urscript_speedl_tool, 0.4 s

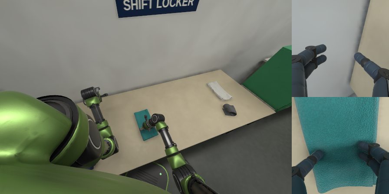R 9 862 316, -5 98 17, 94 -1 34, 69, tips 0 -44 145, 12 42 146, -12 43 147. L -405 646 542, -28 51 82, 16 86 -48, 55, tips 0 36 146, 12 -36 147, -12 -35 147. Base. Head 22 52. Camera 1687, 0 79 61, 100 0 0

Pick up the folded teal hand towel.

speedl(in_tool([-0.079, 0.002, -0.011, 0.01, 0.00, 0.01]), a=5) # right
rq_move(110) # right
set_thumb([0.000, 0.000, 0.000]) # right
set_index([0.000, 0.002, 0.001]) # right
set_middle([0.000, 0.000, 0.000]) # right
speedl(in_tool([0.000, 0.000, 0.000, 0.00, 0.00, 0.00]), a=5) # left
rq_move(143) # left
set_thumb([0.000, 0.000, 0.000]) # left
set_index([0.000, 0.000, 0.000]) # left
set_middle([0.000, 0.000, 0.000]) # left
set_base([0.000, 0.000, 0.000])
set_head([0.00, 0.00])
